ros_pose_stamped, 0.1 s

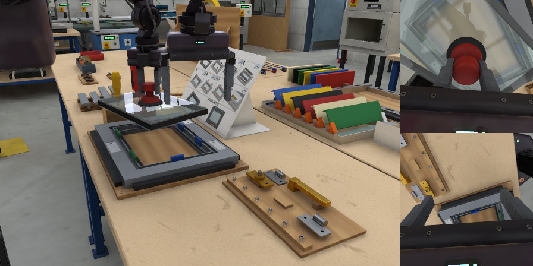R 377 -244 267, 0 0 -100, -96 26 0, 110. L 396 135 188, -1 0 -100, 77 -64 -1, 38. Base. Camera 96 -838 452, 40 84 -37, 90 -43 0
right_pose: {position: {x: 0.3772, y: -0.2436, z: 0.2671}, orientation: {x: -0.607, y: 0.795, z: 0.000, w: 0.000}}
right_gripper: {position: 0.1100}
left_pose: {position: {x: 0.3962, y: 0.1351, z: 0.1878}, orientation: {x: -0.906, y: -0.423, z: 0.002, w: 0.003}}
left_gripper: {position: 0.0384}
base: {forward: 0.0000, left: 0.0000, turn_left: 0.000}

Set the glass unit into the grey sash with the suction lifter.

right_pose: {position: {x: 0.3767, y: -0.2443, z: 0.2671}, orientation: {x: -0.607, y: 0.795, z: 0.000, w: 0.000}}
left_pose: {position: {x: 0.4028, y: 0.1132, z: 0.1581}, orientation: {x: -0.941, y: -0.339, z: 0.002, w: 0.003}}
left_gripper: {position: 0.0289}
base: {forward: 0.0001, left: 0.0001, turn_left: 0.000}
